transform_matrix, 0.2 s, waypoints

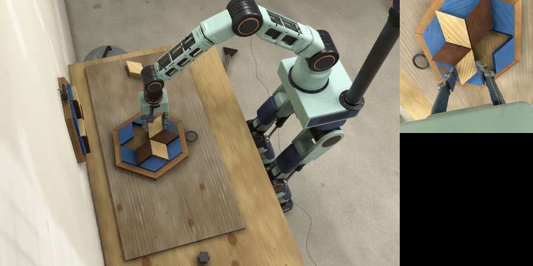R 608 -18 69, 1 0 -100, 100 -8 1, 54. Base. Camera 753 865 1509, -18 -48 -86, -96 27 5
matrix: 0.082 0.997 0.008 0.608 0.997 -0.082 0.002 -0.018 0.002 0.008 -1.000 0.069; gripper: 0.054
base: 0.000 0.000 0.000

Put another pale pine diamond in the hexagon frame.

matrix: 0.083 0.997 0.009 0.608 0.997 -0.083 0.002 -0.019 0.003 0.009 -1.000 0.065; gripper: 0.044
